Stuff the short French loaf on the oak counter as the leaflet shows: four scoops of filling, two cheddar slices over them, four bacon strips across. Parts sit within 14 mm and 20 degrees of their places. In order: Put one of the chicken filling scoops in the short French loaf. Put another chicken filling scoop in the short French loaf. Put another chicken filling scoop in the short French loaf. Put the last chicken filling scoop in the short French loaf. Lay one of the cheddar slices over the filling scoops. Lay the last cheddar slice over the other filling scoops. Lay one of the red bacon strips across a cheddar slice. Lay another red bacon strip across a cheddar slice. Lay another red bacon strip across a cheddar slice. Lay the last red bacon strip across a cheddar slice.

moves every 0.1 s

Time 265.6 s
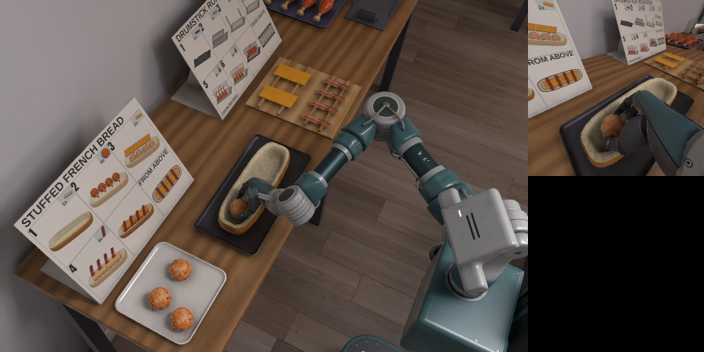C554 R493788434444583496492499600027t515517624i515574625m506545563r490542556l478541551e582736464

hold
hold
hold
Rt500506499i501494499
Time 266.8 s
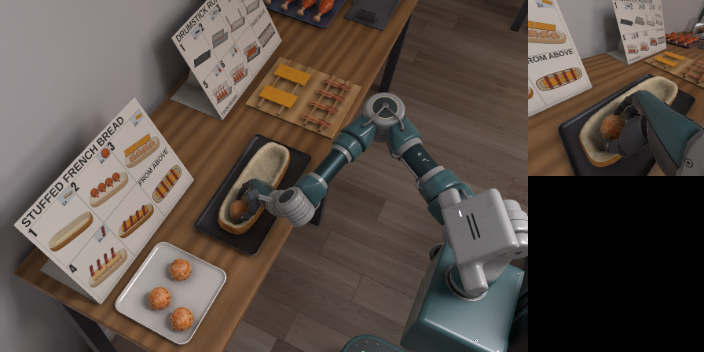C554 R493789434444583496492499600035t515512624i515581626m506544567r490541560l478540554e582736465

R500495498t500496500i500505500m500500506r500499505
R499489497t500495500i500506500m500500505r500500504l500500502
R497479494m500499504r500501503
R493472489500500501500r500500502
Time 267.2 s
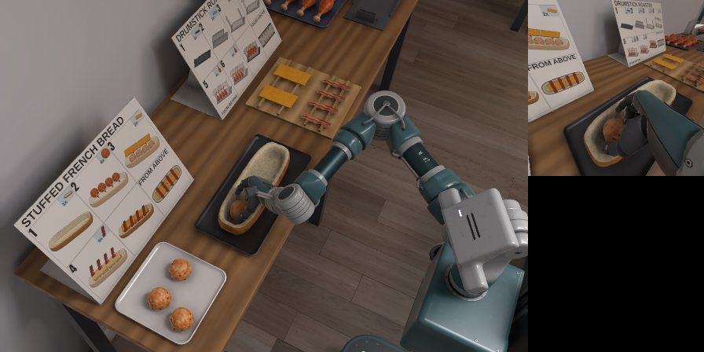C554 R492783433443582496492499600042t515508624i515586626m506543574r490540564l478540557e581734464

R486472478500500502500m500500501r500500502l500500502
R478477466500500503500
R472485459500500503500e464491473
R470493456500500503500l501500501
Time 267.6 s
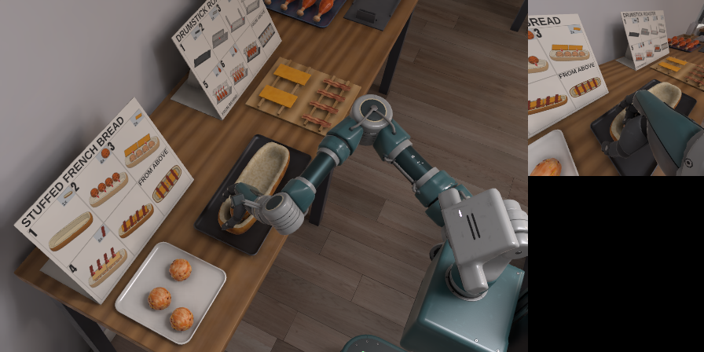C554 R484775421441580496492500600043t515507624i515586626m506543574r490540566l478540559e571730456

R471499456500500503500
R471502456500500503500
R471506457500500503500
R473511458500500503500
